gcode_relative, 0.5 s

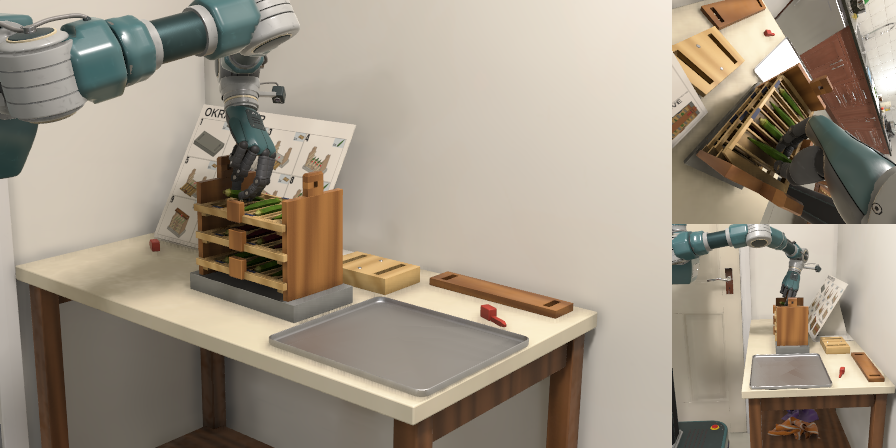R 523 -33 960, -30 21 -93, -10 -98 -19, 11, tips 14 38 124, 23 64 125, 7 64 125, -10 42 58, -22 41 52. Base. Camera -656 -1294 1342, 72 64 -25, 66 -75 0

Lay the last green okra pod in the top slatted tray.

G91 G1 X0.8 Y2.1 Z-2.5 A0.0 B0.0 C0.0 S0.0
